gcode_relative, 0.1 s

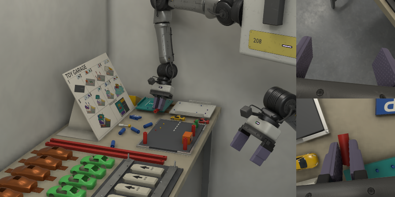R 146 -529 48, 46 18 -87, 38 -93 0, 14. L 465 198 181, 54 -19 -82, -34 -94 0, 94. Base. Camera 1451 893 724, -62 -72 -31, -76 65 2

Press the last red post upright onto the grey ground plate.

T1 G91 G1 X-0.1 Y0.0 Z19.5 A0.0 B0.0 C0.0 S0.0
